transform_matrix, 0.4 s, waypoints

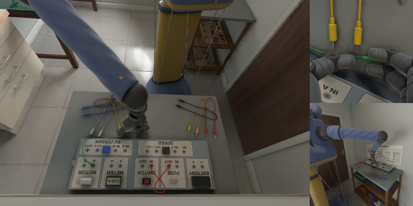R 669 -479 13, 2 -12 -99, -18 98 -12, 20, tips 0 -22 158, 15 21 160, -15 20 160. Base. Camera 961 -482 793, -49 17 -86, 21 97 8
matrix: -0.983 -0.184 0.016 0.669 -0.185 0.975 -0.121 -0.479 0.007 -0.122 -0.992 0.013; gripper: 0.020; thumb: 0.000 -0.022 0.158; index: 0.015 0.021 0.160; middle: -0.015 0.020 0.160
base: 0.000 0.000 0.000

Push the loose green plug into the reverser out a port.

matrix: -0.983 -0.185 0.016 0.669 -0.185 0.975 -0.121 -0.479 0.007 -0.122 -0.992 0.003; gripper: 0.019; thumb: 0.000 -0.022 0.157; middle: -0.015 0.021 0.160
